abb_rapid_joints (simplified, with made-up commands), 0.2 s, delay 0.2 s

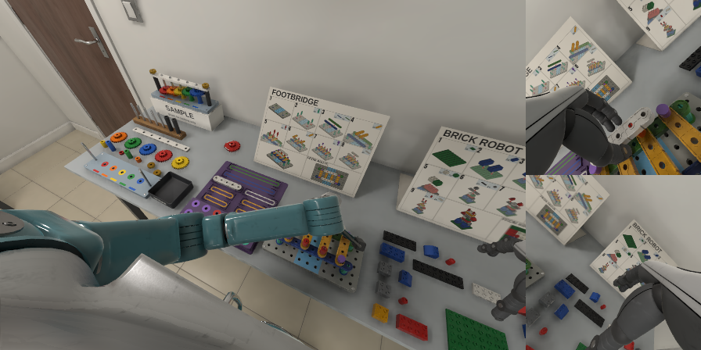R joints 89 80 -103 140 -139 64 -108, 383 -294 253, 0 0 -100, 100 0 0, 96, tips 15 -12 123, 21 106 124, 4 106 125. L joints 33 8 -59 97 -4 -85 59, 452 2 114, 3 0 -100, -100 1 -3, 31, tips 15 -23 125, 24 -70 126, 6 -70 126. Torso joints 397. Base. Camera 110 33 669, 58 28 -77, 43 -90 0
T_ROB_R: MoveAbsJ [89.3,80.5,-102.7,139.8,-139.2,64.3,-107.9], v10, fine, tool0;
T_ROB_R: g_MoveTo 96.0;
T_ROB_R: Set_thumb [15.0,-12.0,123.1];
T_ROB_R: Set_index [21.2,105.6,124.3];
T_ROB_R: Set_middle [4.0,106.3,125.3];
T_ROB_L: MoveAbsJ [32.7,7.7,-58.9,96.9,-4.3,-85.1,59.1], v10, fine, tool0;
T_ROB_L: g_MoveTo 31.3;
T_ROB_L: Set_thumb [15.0,-23.4,124.8];
T_ROB_L: Set_index [23.5,-69.7,125.8];
T_ROB_L: Set_middle [6.5,-69.7,125.7];
Set_torso [397.5];
Set_base [0.0,0.0,0.0];

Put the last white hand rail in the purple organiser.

T_ROB_L: MoveAbsJ [32.6,7.8,-58.8,97.0,-4.3,-85.0,59.1], v10, fine, tool0;
T_ROB_L: g_MoveTo 6.8;
T_ROB_L: Set_thumb [15.1,-31.5,124.8];
T_ROB_L: Set_index [23.5,-61.5,125.9];
T_ROB_L: Set_middle [6.5,-62.7,125.7];
Set_base [-0.2,0.1,0.0];
